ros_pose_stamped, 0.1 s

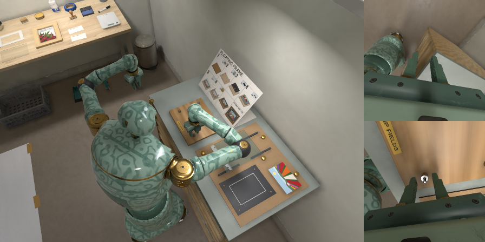R 404 -132 54, -2 0 -100, 85 -53 -1, 34. L 487 342 118, 0 -1 -100, 97 -24 0, 28. Base. Camera -185 -437 1201, 46 30 -84, 52 -85 -2
right_pose: {position: {x: 0.4042, y: -0.1320, z: 0.0537}, orientation: {x: -0.874, y: -0.486, z: 0.008, w: 0.003}}
right_gripper: {position: 0.0338}
left_pose: {position: {x: 0.4867, y: 0.3423, z: 0.1181}, orientation: {x: 0.789, y: 0.615, z: -0.002, w: 0.003}}
left_gripper: {position: 0.0276}
base: {forward: 0.0000, left: 0.0000, turn_left: 0.000}

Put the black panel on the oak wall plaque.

right_pose: {position: {x: 0.4194, y: -0.1198, z: 0.0832}, orientation: {x: -0.878, y: -0.478, z: 0.008, w: 0.003}}
right_gripper: {position: 0.0278}
left_pose: {position: {x: 0.5176, y: 0.3004, z: 0.1115}, orientation: {x: 0.888, y: 0.461, z: 0.001, w: 0.004}}
base: {forward: 0.0002, left: 0.0002, turn_left: 0.001}
